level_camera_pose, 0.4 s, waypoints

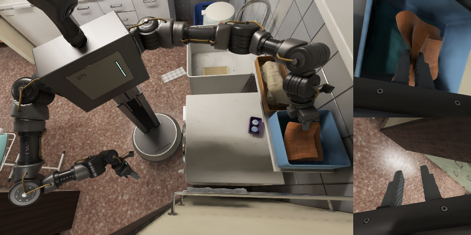R -347 947 65, 42 83 -37, 63 -56 -54, 28. L 418 647 222, 40 83 -38, -1 -41 -91, 9. Base. Camera 1042, -11 91 40, 99 12 0
R413737266542583463563444446028 L605662306540583462499459409009 B500500500

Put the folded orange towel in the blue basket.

L604665306540587470499468405009
